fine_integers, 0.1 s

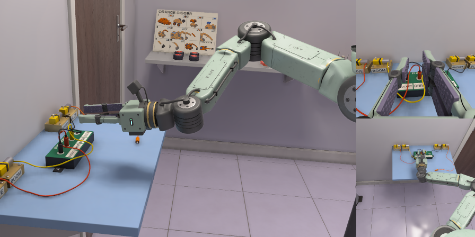R 882 13 127, 99 -9 -14, -9 -100 1, 24. Camera 620 812 459, 5 -93 -37, -100 -8 6
88177,1310,12684,23205,-916,20099,2383

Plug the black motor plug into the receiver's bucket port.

87063,-856,15417,24135,-3127,18119,2387
